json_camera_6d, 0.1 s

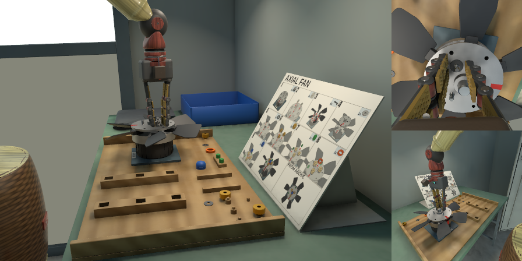R -113 -34 1031, 2 96 27, -93 12 -35, 26. Base. Camera 387, -3 -96 -28
{"arm": {"position": [-0.113, -0.034, 1.031], "rotation": [0.369, 0.245, -0.896, -0.929, 0.122, -0.349], "gripper": 0.026}, "base": [0.000, 0.000, 0.000]}

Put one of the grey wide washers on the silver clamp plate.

{"arm": {"position": [-0.114, -0.042, 1.029], "rotation": [0.369, 0.244, -0.897, -0.929, 0.120, -0.350], "gripper": 0.026}, "base": [0.000, 0.000, 0.000]}
